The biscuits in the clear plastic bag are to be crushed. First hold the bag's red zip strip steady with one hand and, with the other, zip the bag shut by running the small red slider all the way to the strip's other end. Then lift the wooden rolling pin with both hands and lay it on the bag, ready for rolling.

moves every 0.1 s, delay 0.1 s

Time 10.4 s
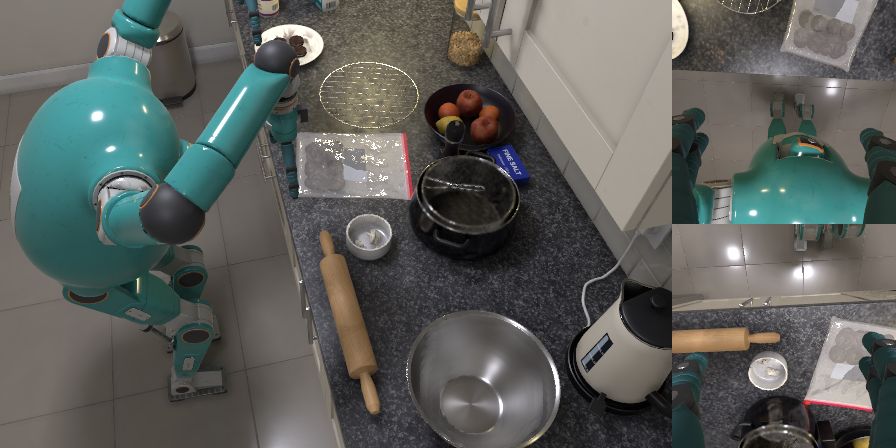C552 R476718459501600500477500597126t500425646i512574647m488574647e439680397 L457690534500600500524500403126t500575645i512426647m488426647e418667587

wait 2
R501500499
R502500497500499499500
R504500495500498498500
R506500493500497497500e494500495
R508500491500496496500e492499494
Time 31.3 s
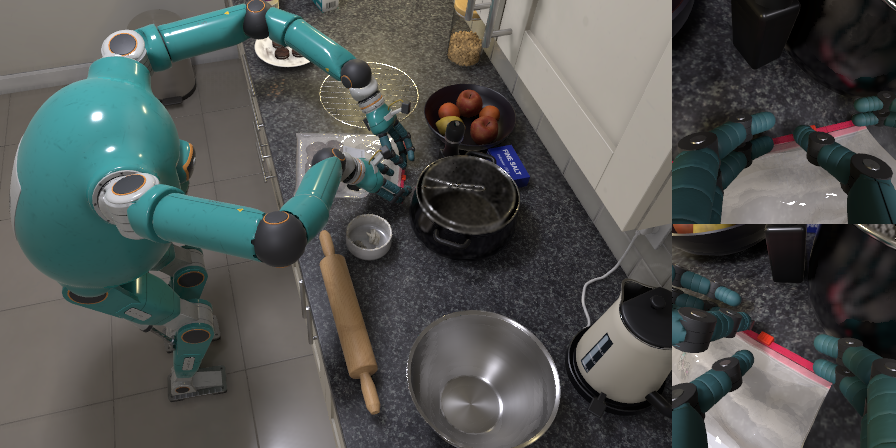C552 R535775497568564536545504411050t500465646i512533647m488533646e476713408 L541776515550574456460474412017t500517646i512484646m488482647e453726585

L500488486m500502500
L498492479m500507498
L497496474m500508498
Rm500501501 L497500473m500506498
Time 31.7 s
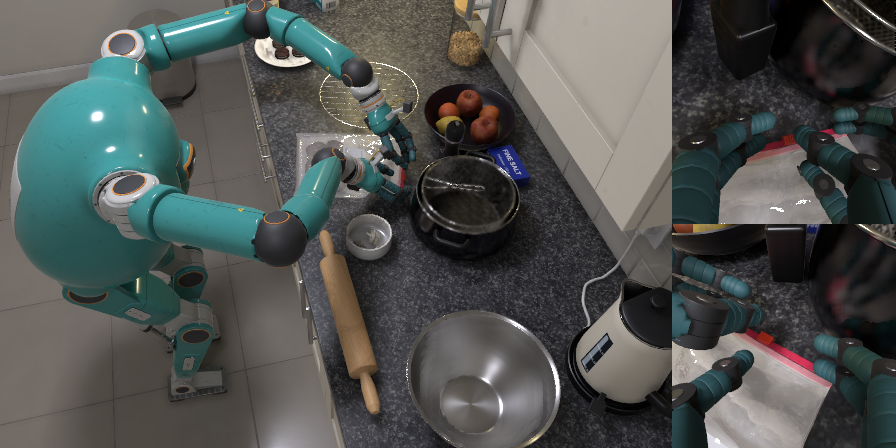C552 R535775497568564536545503411050t500465646i512533647m488533646e476713408 L541772509550574456460474412018t500517646i512484646m488479649e454724582

L497503476
L498507484
L499508492
L500509497
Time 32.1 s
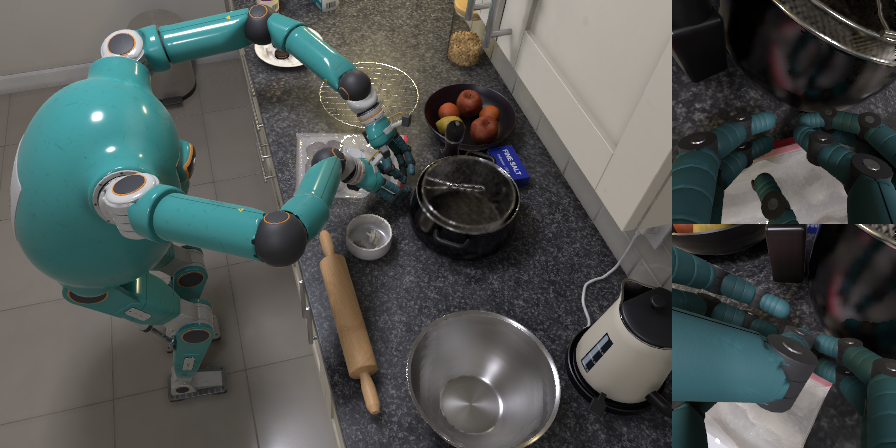C552 R535775497568564536545503411050t500465646i512533647m488533646e476713408 L540773499550574456460474412016t500517646i512484646m488484647e456723575

L501509499
L501507502
Ri500498500 L502503504
L502501506
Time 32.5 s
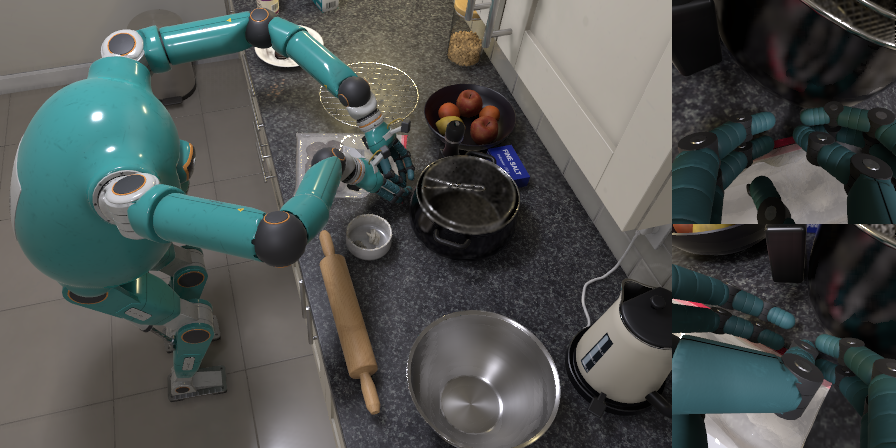C552 R535775497568564536545503411051t500465646i512534647m488533646e476713408 L540776499550574456460474412015t500517646i512484646m488484647e456725575

L502501507
L501501509
Rm500502501 L502501511m500497501e497497507
L503500516m500496501
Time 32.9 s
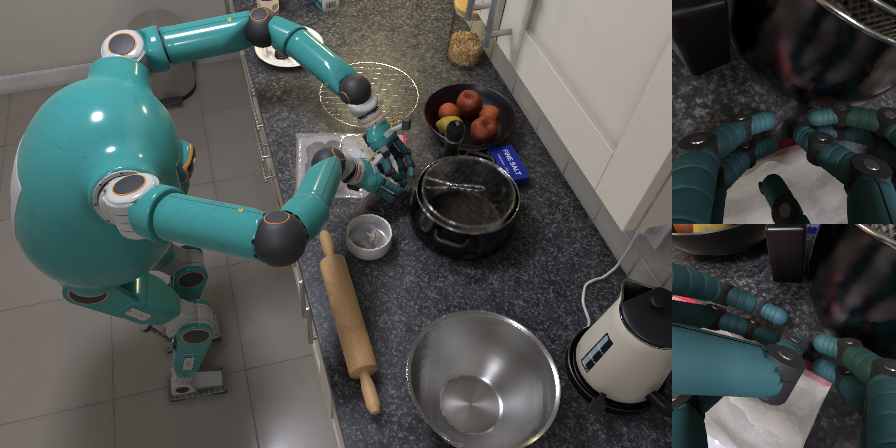C552 R535775497568564536545503411050t500465646i512533647m488532647e476713408 L540776501550574455460474412014t500517646i512484646m488488646e455725577

L504500522m500494502
L503501524m500494502
L503501524
L504501523m500493502
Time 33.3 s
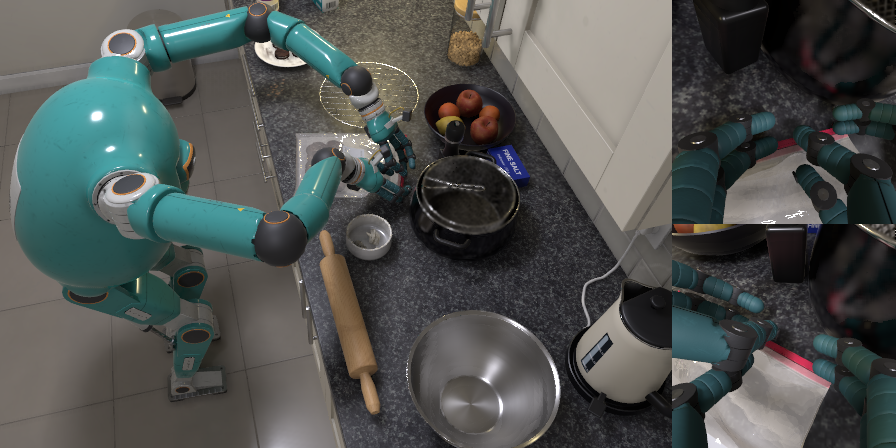C552 R535775497568564536545503411050t500465646i512533647m488532647e476713408 L541776509550574455460474412014t500517646i512484646m488487646e454725582

L504500524
L504500524m500492502
L504501524m500492502
Rm500503500 L504501523
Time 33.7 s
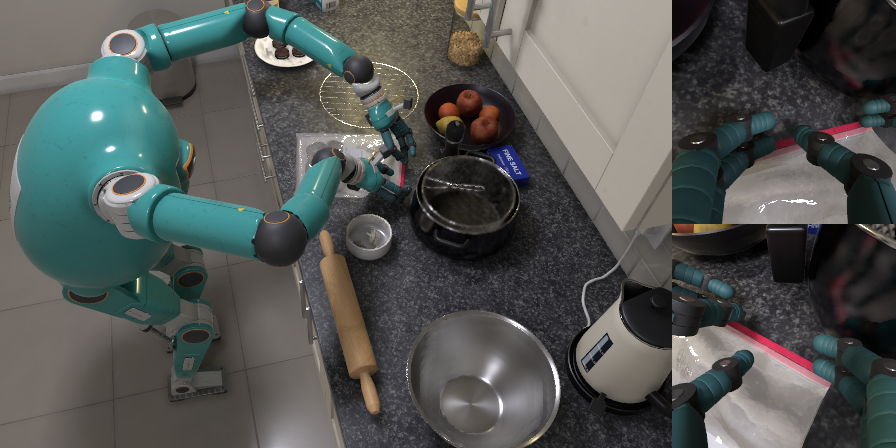C552 R535775497568564536545503411050t500465646i512533647m488532647e476713408 L542776519550574455460474412015t500517646i512484646m488486646e452726587

L504501524
L504501524m500493502
L503501522
L502501516m500493502
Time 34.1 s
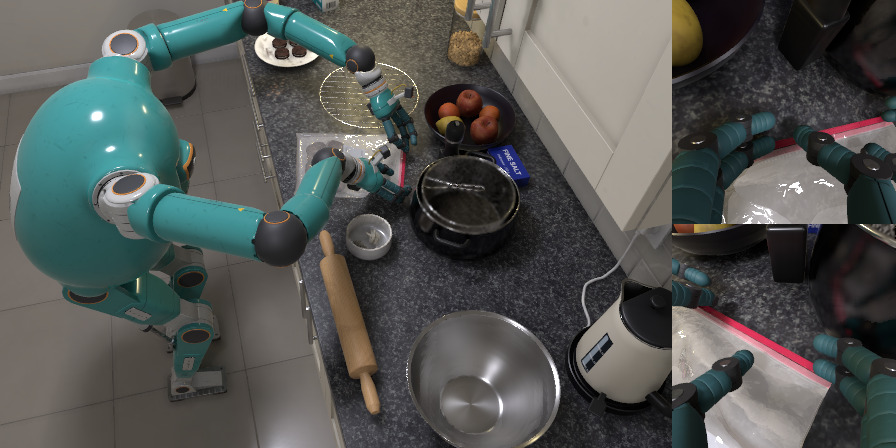C552 R535775497568564536545504411050t500465646i512533647m488533646e476713408 L544776529550574455460474412015t500517646i512484646m488485646e450728592

L502501511
Rm500503501 L502501506
hold
L501501502m500493502
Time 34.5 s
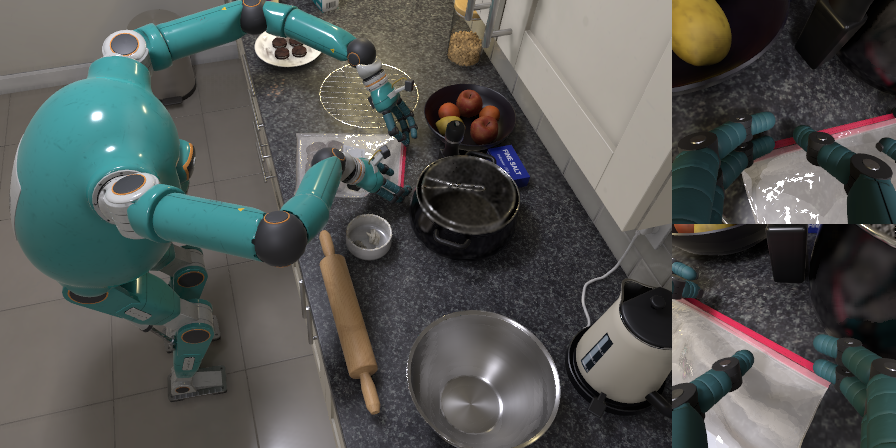C552 R535775497568564537545504411050t500465646i512533647m488533646e476713408 L544776534550574455460474412015t500517646i512484646m488485647e449728594

hold
L500497500
R500503499 L498491500
R500498499 L490483504
R498491499 L482478508m500494501
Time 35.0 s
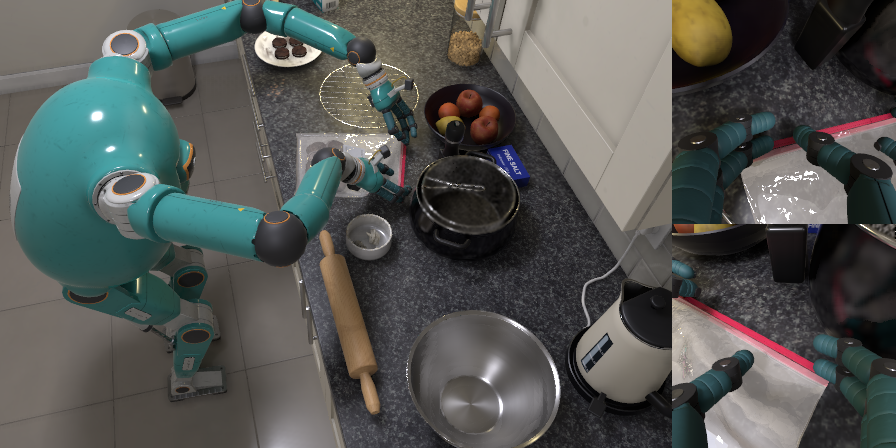C552 R535775497568564536545504411050t500465646i512533647m488533646e476713408 L544775534550575455460474412016t500517646i512484646m488484647e449728594

R494482500 L474477511m500501499
R490478500m500499500 L472480513m500505498
R493485500m500498500 L482488509
Lm500504499
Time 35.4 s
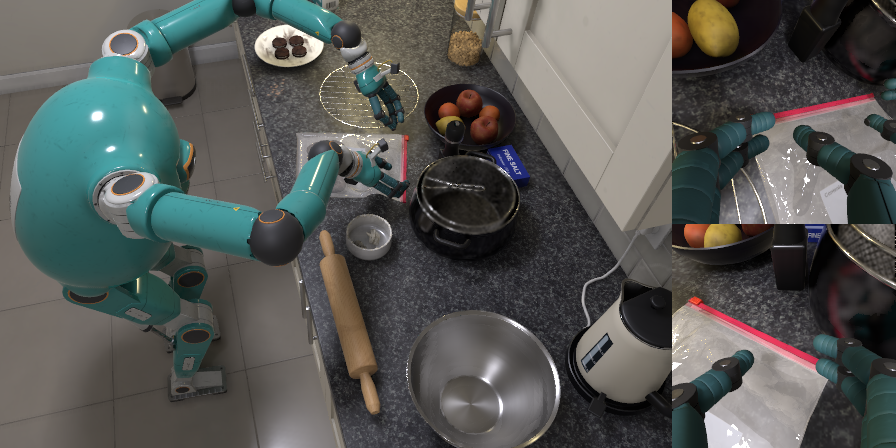C552 R533769496567564536544504411051t500465646i512533647m488535647e474709407 L534766539550574456460474412017t500517646i512484646m488481647e442721604

Lm500502500
hold
hold
hold
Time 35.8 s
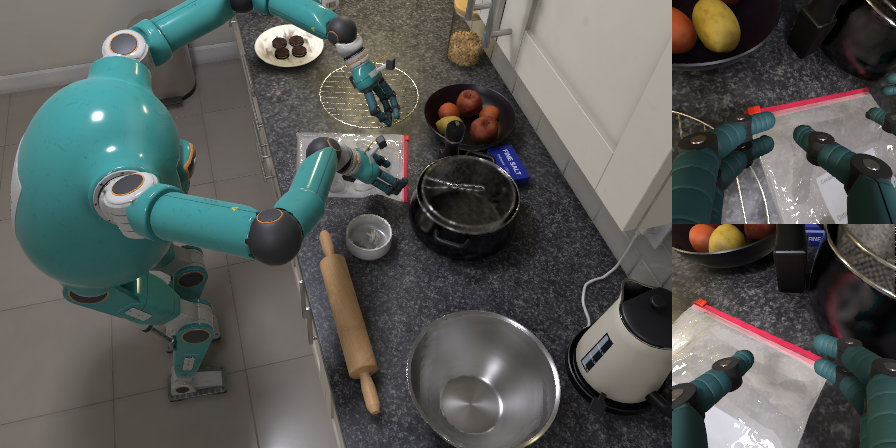C552 R533768497567564536544504411051t500465646i512533647m488534647e473709406 L533765539550574456460474412015t500517646i512484646m488484647e441720606

R499500500 L500500500
hold
hold
hold
R491489499501504503500t500501500i500499500m500498500e496490500 L492493500497496503500t500508500i500492500m500492500e496492503
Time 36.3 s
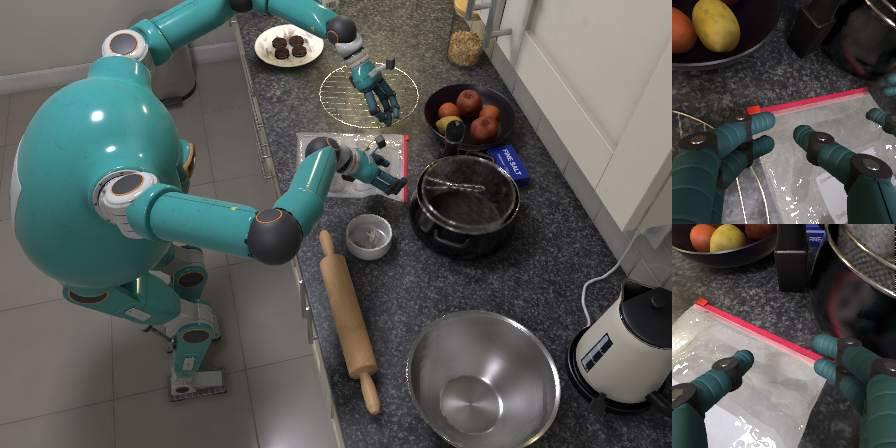C552 R532768497567564536545504411051t500465646i512533647m488534647e473709406 L532765539550574456460474412015t500517646i512484646m488484647e441720606

R482478495503508506500e492483497 L483485498494492507500t500517500i500484500m500484500e491485507
R473468482504513509500t500501500 L472477494492488511500t500515500i500485500m500485500
R468467467505516512500 L464476488490485514500
R471473454506518513500 L461477481489483516500
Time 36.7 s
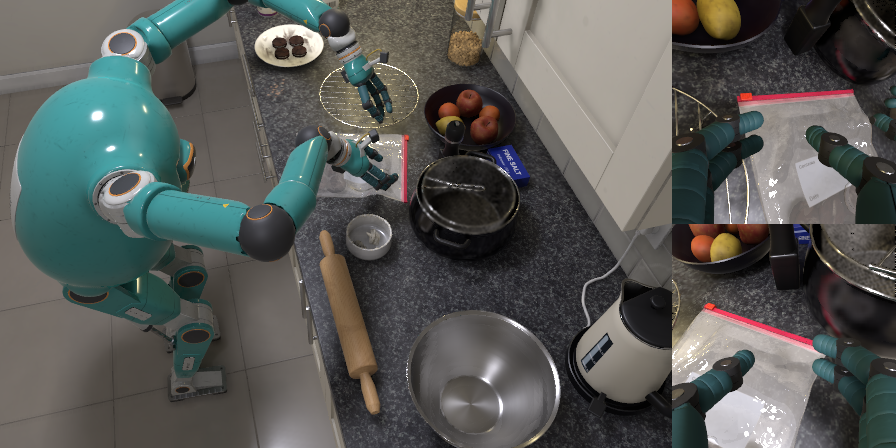C552 R525760493566568532534511406049t500466646i512532647m488532647e470703403 L526759538548576455473464411041t500530646i512472647m488472647e437715608

R477481444506519514500 L461480475489482517500
R483488440505520513500 L463484471490482516500
R486491438504521512500 L464487468490482516500e498478491
R488494437504521511500e463506468 L465490466490482517500
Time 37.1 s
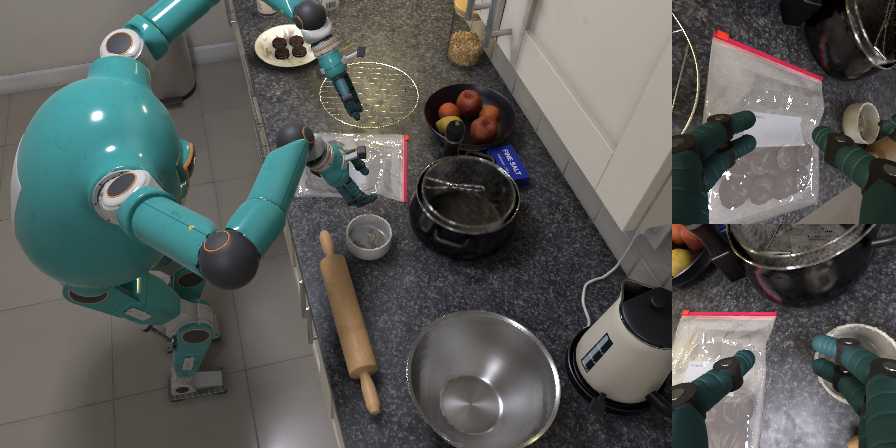C552 R515750470559578521504523403049t500466646i512532647m488532647e456701388 L509750528542579455506448415048t500533646i512468647m488468647e433706609

R488495437504521510500 L466491464491482516500
R489494436503521510500 L466491463492481516500
R489496436502522510500 L467493463492481517500
R489495437502522509500 L468493462491481517500
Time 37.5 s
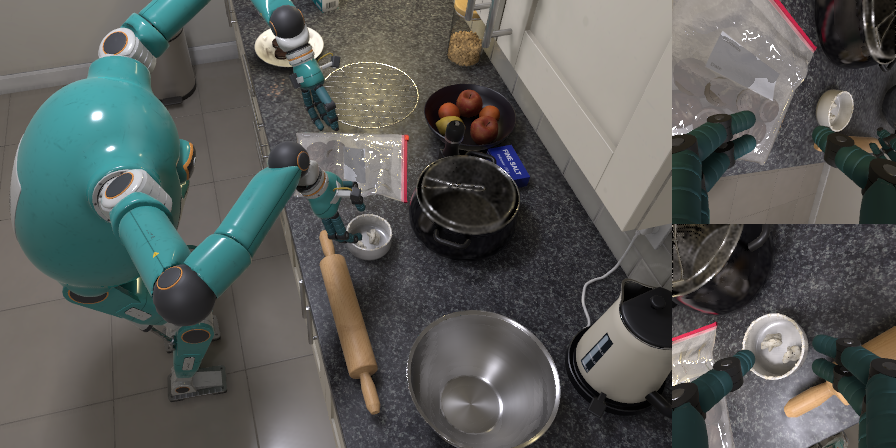C552 R509748443551585509470527408049t500466646i512532647m488532647e440705375 L494746513536582455541443429048t500533646i512468647m488468647e434697603

R488495437502522508500 L470495461492481516500
R489494437501523507500 L474497458493480516500
R490495437500523506500e478513490 L480499454493480516500
R493497436499523505500 L489503452493480516500
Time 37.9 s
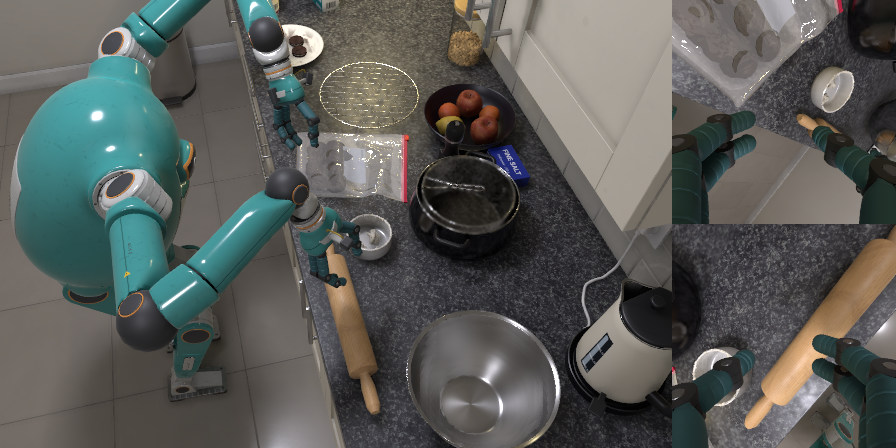C552 R504746415541591496439525425049t500466646i512532647m488532647e426710368 L481743495530584455572449453048t500533646i512468647m488468647e437690592

R497499436499523505500 L497506451494480516500e514493453
R503504437499524505500 L506509452494480516500e514498451
R511507440498523504500 L514512454494480516500
R519511451498520502500 L522515457495480515500
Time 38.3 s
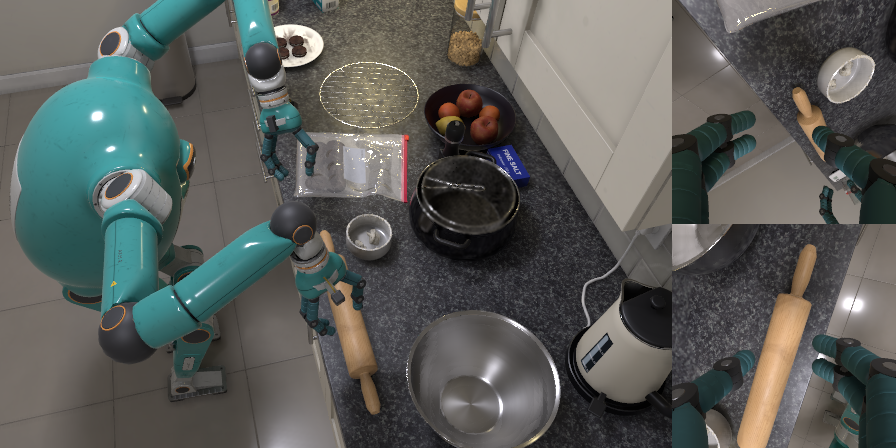C552 R502746387531594484415519450049t500466646i512532647m488532647e420714365 L479745475523586455592466482048t500533646i512468647m488468647e443687572

R523514464498517501500 L526516461496480515500
R521512475497513501500 L525514468496482513500
R517509484498508500500 L521512474497486510500
R509505493499504500500 L516509481498489507500
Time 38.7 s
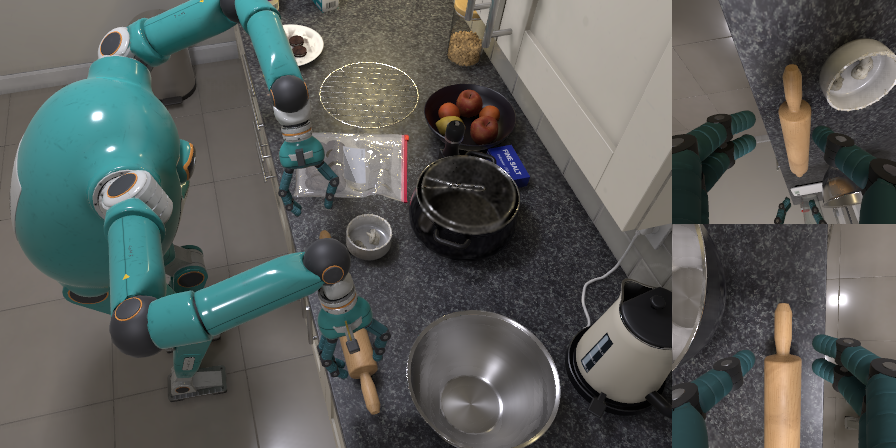C552 R510751370522594475405515474049t500466646i512532647m488532647e426712367 L489752458516588455599487511048t500533646i512468647m488468647e449694552

L511506486498492505500
L506503493499496503500
hold
hold
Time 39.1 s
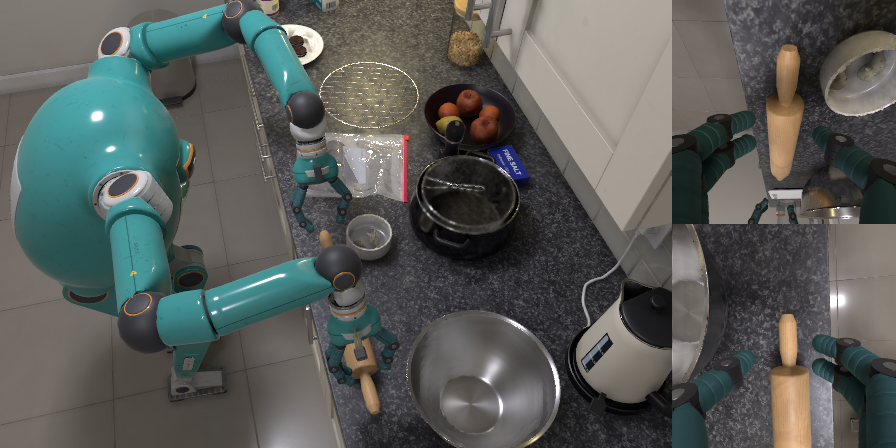C552 R512752368521594474404515477049t500466646i512532647m488532647e428711368 L494755451514588455597497523048t500533646i512468647m488468647e451699543

hold
R501507500t500504499i500497499m500497499 L501506500t500495500i500505500m500505500
R502514501t500514497i500489498m500489498 L501513500
R502523501t500504499i500497499m500496499 L501522501t500495500i500505500m500505500
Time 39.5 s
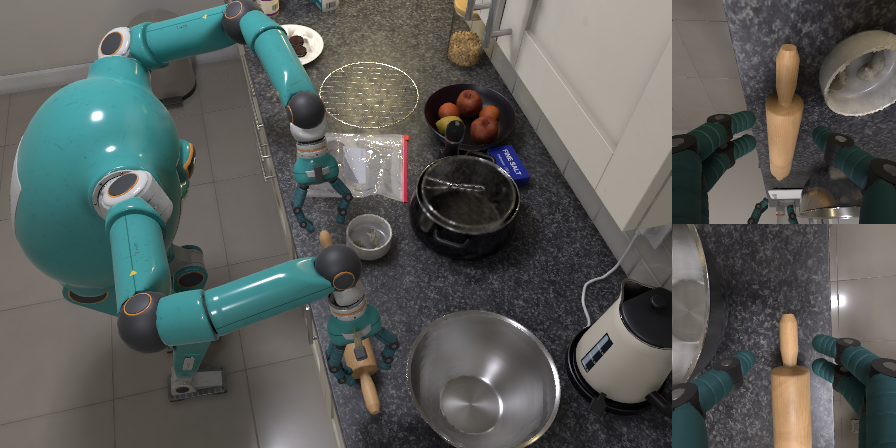C552 R512753368521594473404515477047t500467646i512531647m488531647e428711368 L494756451514588455597496523046t500532646i512469647m488469647e451699543

R502529501500501500500t500513497i500489498m500488498 L501527502t500496499m500503499
R502531501t500496502i500503501m500503501 L501530501t500488497i500509498m500509498
R503530501i500503501 L502529499500499500500t500496499i500502499m500503499
R503527499t500493502m500506501 L502525497t500502501i500500501m500499501
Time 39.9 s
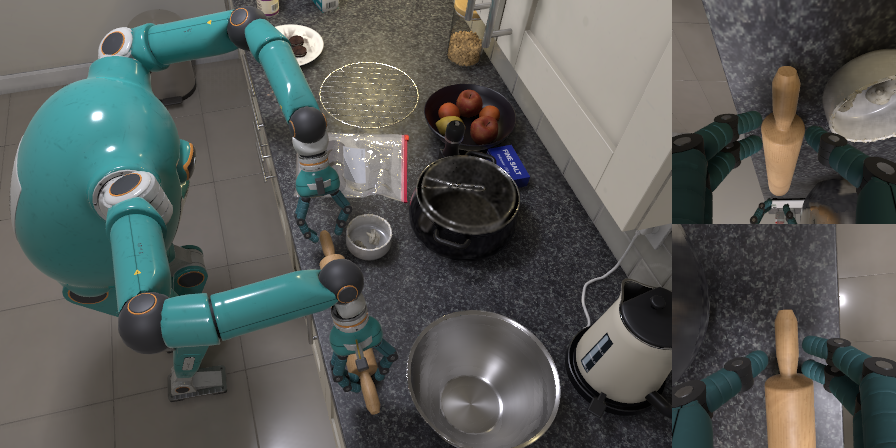C552 R513765368521594473404515478027t500478644i512523645m488522646e428711368 L494767452514588455597496523033t500525645i512475646m488475646e453704544

R503522497 L502520496i500497501
R502516497 L501515496
R502511498 L501510496m500499500
R501506499 L501505498
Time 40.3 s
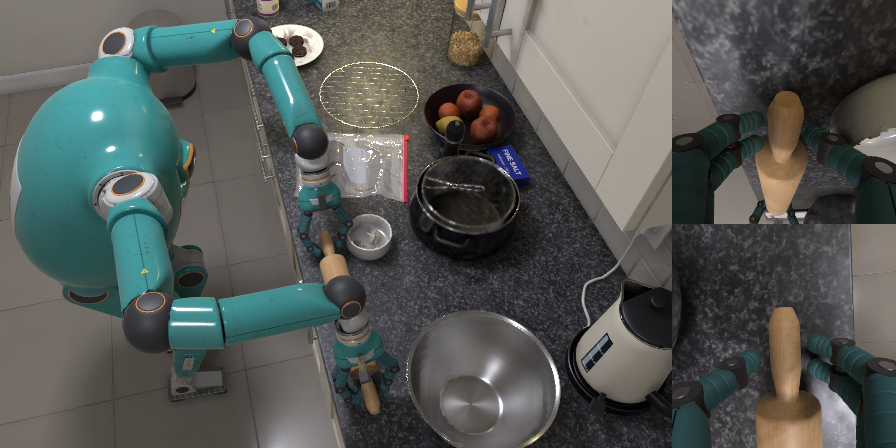C552 R515774368521594473404515478039t500471646i512528646m488528647e430712368 L495776450514588455597496524034t500526646i512475647m488475647e454709542

Lt500501500
hold
hold
Rt500509500i500492500m500491500 Lt500495500i500505500m500505500
Rt500503499i500499500m500498500
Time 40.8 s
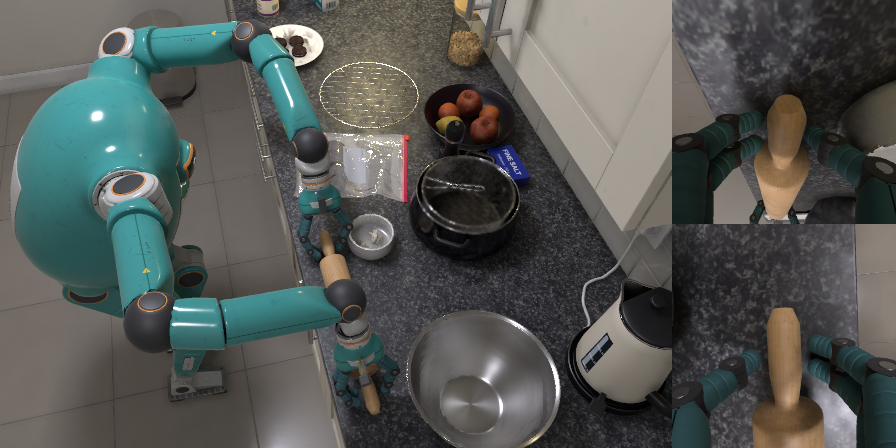C552 R515776367521594473404515478040t500471646i512528646m488528647e430712368 L495777450514588455597496524035t500526646i512475646m488474647e454710541

Rt500509497i500493498m500493498 Lt500495500i500505500m500505500
Rt500505500i500495500m500495500 Lt500495500i500505500m500505500
Rt500503501i500496501 Lt500496500i500505500m500505500
Rt500502501i500498501m500497501 Lt500497499i500502499m500502499
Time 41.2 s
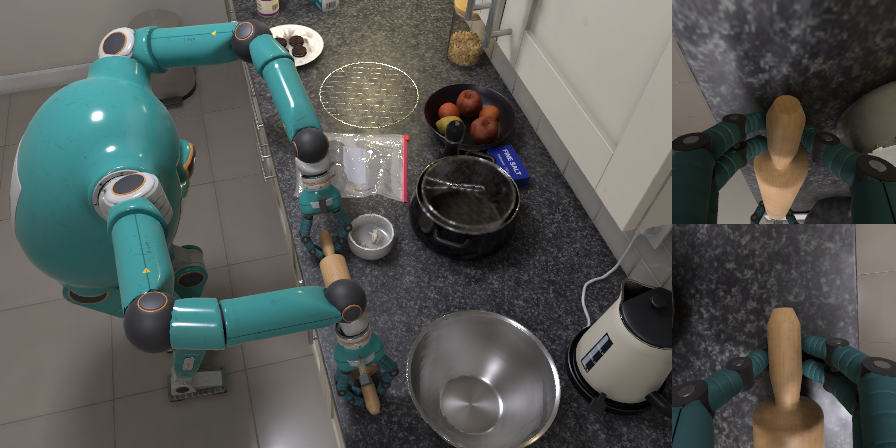C552 R515776367521594473404515478025t500480644i512521645m488521646e430712368 L495777450514588455597496524023t500520646i512480647m488480647e454710541

Rt500503500i500496500m500496500 Lt500490497i500507498m500508498
Rt500507497i500494498m500495498 Lt500485494i500511496m500512496
Rt500514494i500489496m500489496 Lt500484493i500511496m500513495
Rt500514494i500488496m500489496 L500500500t500487494i500508497
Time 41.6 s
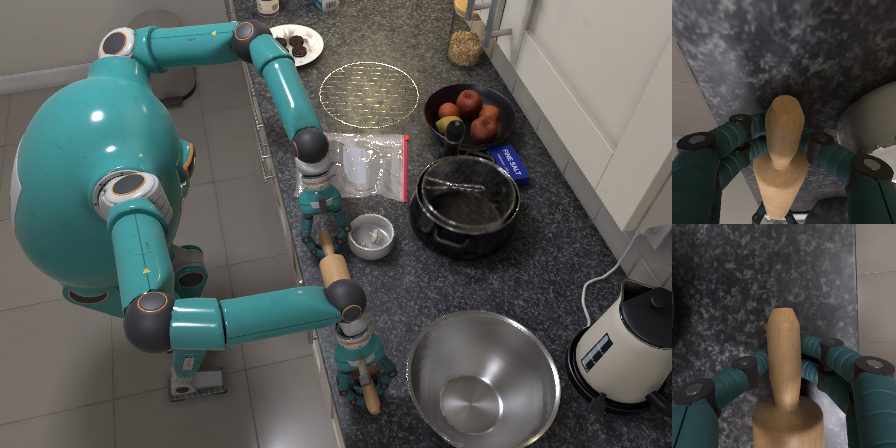C552 R515776367521594473404515478017t500483645i512518646m488517646e430712368 L495777450514588455597496524014t500515645i512486645m488483646e454710541

Rt500513495i500487496 Lt500489496i500506498m500511497
Rt500514494i500486495m500492497 Lt500491497i500505499m500510497
Lt500492497i500504499
Rt500513495i500486495m500492497 Lt500493498i500503499m500508498
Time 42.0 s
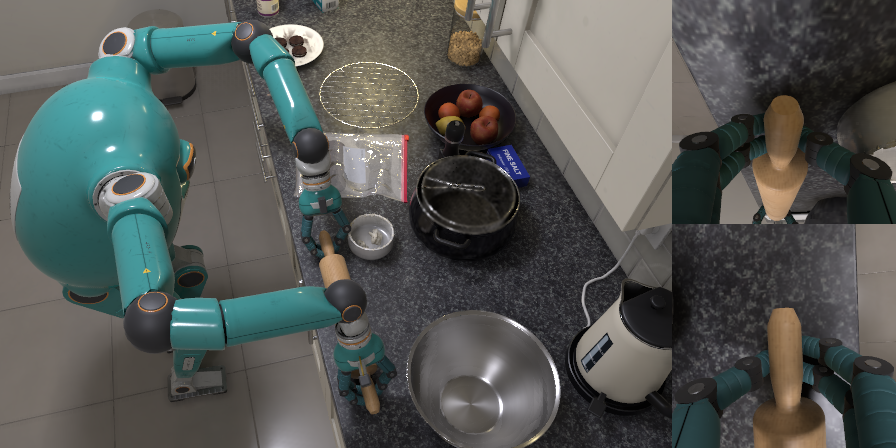C552 R515776367521594473404515478012t500486643i512517646m488512645e430712368 L495777450514588455597496524013t500515645i512487645m488483646e454710541

Rt500511496 Lt500494498i500502499m500507498
Rt500503500i500492498m500497500 Lt500495498i500501499m500506498
Rt500498502i500498500m500501501 Lt500497499i500501500m500505499
Rt500497502i500500501m500503502 Lt500498499i500501500m500504499
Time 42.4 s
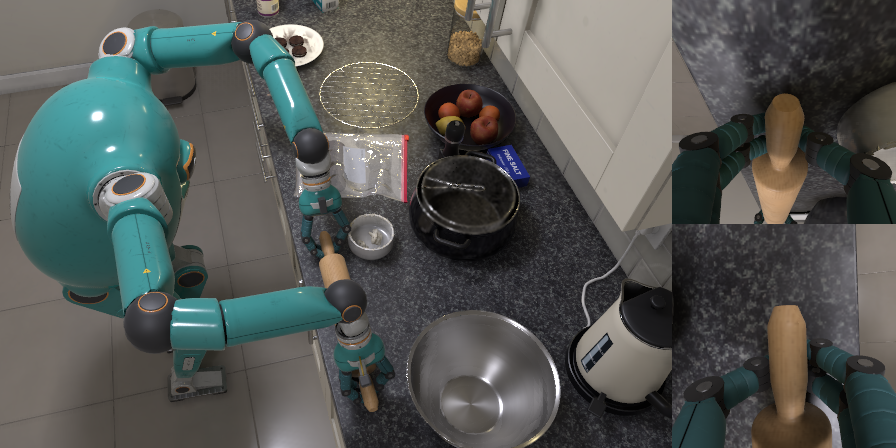C552 R515776367521594473404515478000t500494641i512509644m488506643e430712368 L495777450514588455597496524014t500515645i512486646m488482646e454710541

R499495501t500497502i500500501m500503502 L500495501i500501500
R500489502t500497502i500500501m500503502 L500489502t500498499i500500499m500504499
R500481505i500500501m500503501 L500481506
R500473509m500502501 L499473510
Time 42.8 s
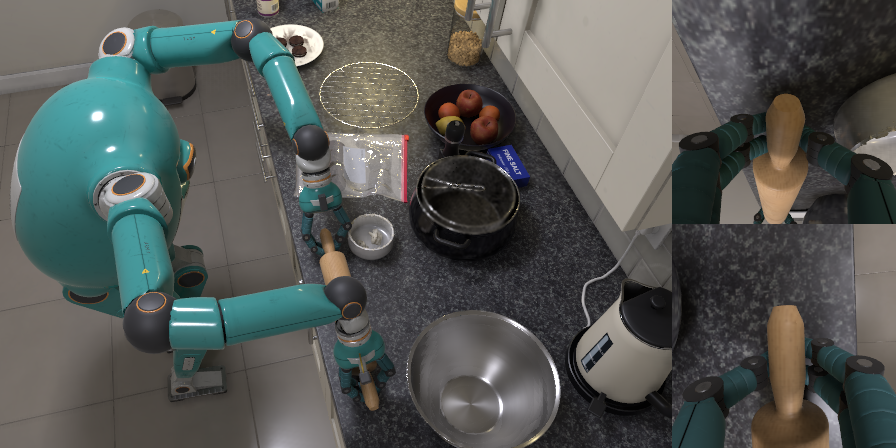C552 R515773368521594473404515478003t500490644i512512646m488509645e430712368 L496774450514588455597496524016t500517645i512486646m488482647e454709542

R499469518499501500500t500499500i500499499m500502501 L501468518500501500500t500496499i500501500m500505499
R498468529500503500500t500499500i500499499 L505468530500503500500t500494498i500503499m500507498
R496474538500505500500m500501501 L508473541500504500500t500493498i500504499
R495484544500506500500i500499499 L511482548500505500500t500494498
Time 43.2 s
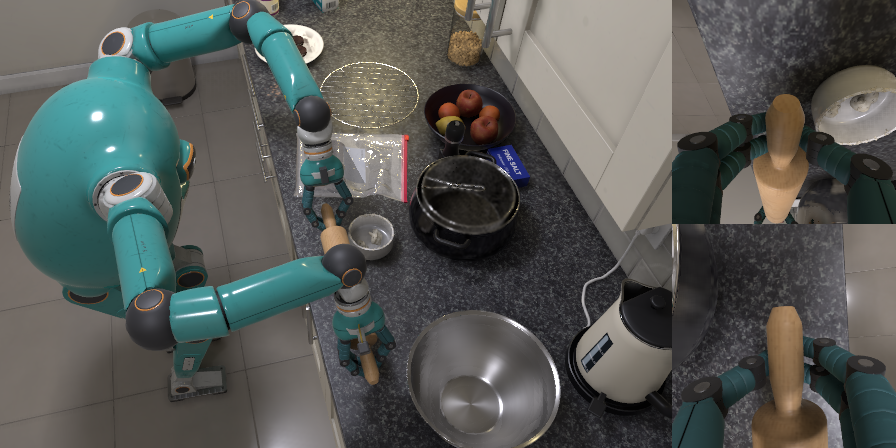C552 R514761377521594473403516481007t500488645i512514647m488511646e431710369 L497762460513588455598496521015t500516645i512486645m488483647e453703549

R494493547499506501500m500501500 L512491550500506500500t500495498i500502499m500505498
R493497548500506501500 L512495551500507500500t500497499i500501500m500504499
R493499549500506500500e520491513 L512496551500507500500t500498499i500500501m500503499
R493499549500506500500t500500501 L512497550500506500500
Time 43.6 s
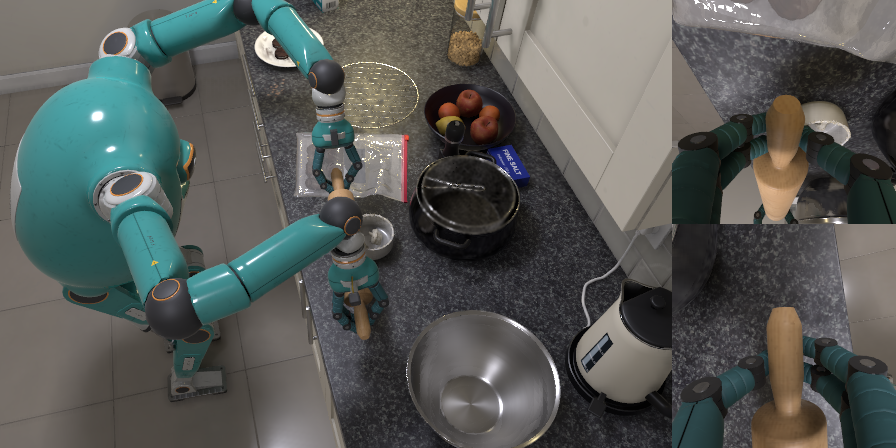C552 R512758397518594471402515489009t500488645i512515647m488512646e438709373 L502758482509588454599496512015t500516645i512486646m488483647e453703567

R493498549500506500500 L512498550500506500500t500498499
R493500549500507501500 L512498550500506500500t500499500i500499500m500503499
R493500549500507501500 L512497549500506500500
R493499549500506500500t500501499e526488526 L512497550500507500500m500502500
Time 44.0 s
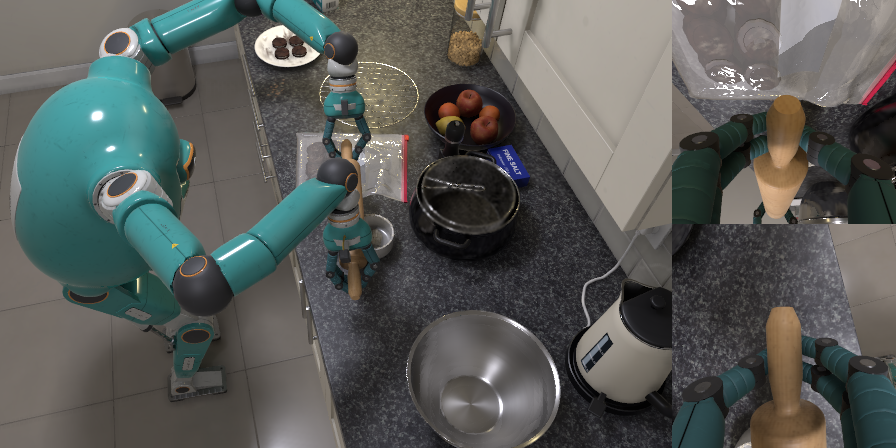C552 R509758419515594469401515499010t500487646i512515647m488512646e448704380 L507757503505588453600496503017t500517646i512485646m488482647e450707581

R493499549500506500500e525487529 L512497549500507500500
R493499550501507500500 L512497549500506500500m500502499e496504514
R493500550501507500500 L512498548500506500500t500498499
R493499550500506500500i500498500 L513497548501506500500
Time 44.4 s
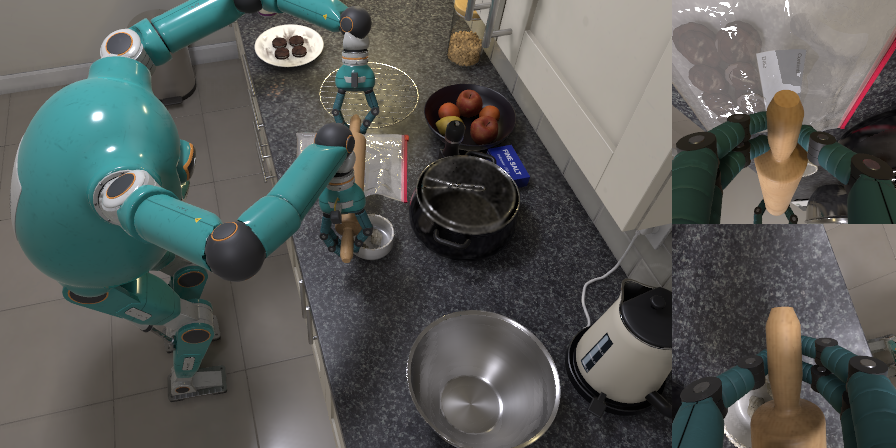C552 R505758440512594468402515509010t500487646i512515647m488512646e460700393 L512756525500588452600496493019t500518646i512483647m488482647e448710590

R493502550500506500500 L512500548501506500500
R494506550500506500500 L512504547500506500500t500497499i500503499
R495513544500505500500i500498499e518497538 L510513542500505500500t500499500i500501500m500501500
R498519535m500499500 L506521533501503500500
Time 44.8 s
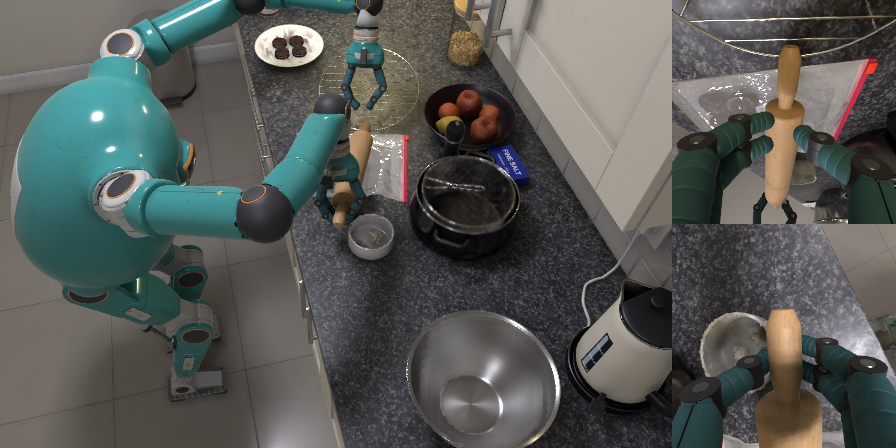C552 R503760462509594466403515517012t500486646i512516648m488514647e470698410 L517757545496588452599496484015t500516645i512484646m488484646e447713592

R499523524501501500500 L502525523t500501500
R500524513 L501525513
R500521507 L501521507
R500515504 L500516504500500500500
